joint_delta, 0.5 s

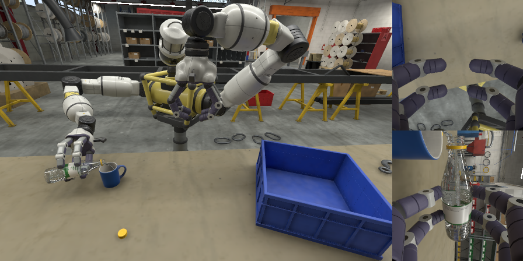R joints 100 35 -110 110 -10 -24 107, 837 61 126, 64 75 -17, 11 14 98, 51, tips 29 -39 234, 29 38 234, -29 39 234, -29 -41 235. L joints -5 136 31 106 -40 93 -32, 498 456 349, 0 0 -100, 41 -91 0, 42, tips 29 34 211, 29 -34 211, -29 -34 211, -29 34 211. Torso joints 439. Camera 1066 813 631, -76 -47 -45, -54 84 3

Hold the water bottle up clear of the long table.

R468508523499501504545485t500517495i500476493m500475493r500527492 L499498499504498497501499t500500500i500500500m500500500r500500500 T504
